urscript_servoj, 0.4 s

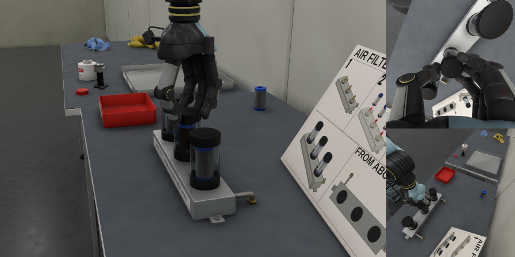R joints 21 31 27 106 -19 47 -32, 698 -1 150, 0 0 -100, 67 74 0, 49, tips 0 -34 175, 30 22 176, 0 38 179, -30 23 177. Torso joints 513. Camera 655 -829 425, 6 93 -36, 100 -7 0
servoj([0.3669, 0.5472, 0.4726, 1.8475, -0.3304, 0.8201, -0.5637])
rq_move(173)
set_thumb([0.000, -0.034, 0.175])
set_index([0.030, 0.022, 0.176])
set_middle([0.000, 0.038, 0.179])
set_ring([-0.030, 0.023, 0.177])
set_torso([0.513])

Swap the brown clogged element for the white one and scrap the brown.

servoj([0.5122, 0.6036, 0.6734, 1.8350, -0.4787, 0.8679, -1.2687])
rq_move(198)
set_thumb([0.000, -0.010, 0.167])
set_index([0.030, 0.017, 0.174])
set_middle([0.000, 0.017, 0.174])
set_ring([-0.030, 0.017, 0.175])
